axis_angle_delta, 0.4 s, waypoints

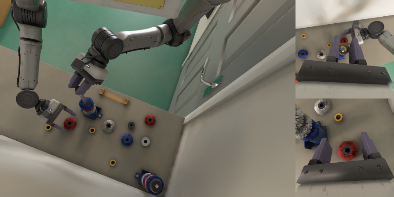R 309 -204 55, 30 79 -54, 93 -35 0, 66. L 243 -121 297, 68 -49 -55, -58 -82 0, 24. Base. Camera 459 55 841, -36 9 -93, -9 99 13

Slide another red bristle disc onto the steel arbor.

right position: 0.1 0.1 -1.2
left position: 0.0 -0.1 -0.7; rotation: -0.81 0.58 -0.08 0.3; gripper: 2.2
base: 0.0 0.0 0.0
